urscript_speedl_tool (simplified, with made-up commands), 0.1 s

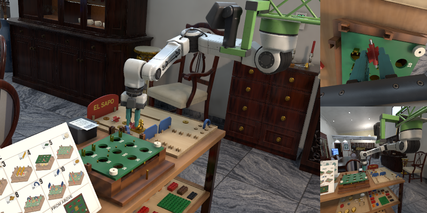R -68 564 1318, 0 100 1, 98 0 -20, 23. Base. Camera 720, 3 35 94, 100 -8 0

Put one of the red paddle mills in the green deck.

speedl(in_tool([-0.207, -0.112, -0.037, 0.05, -0.02, 0.42]), a=5)
rq_move(227)
set_base([0.000, 0.000, 0.00])
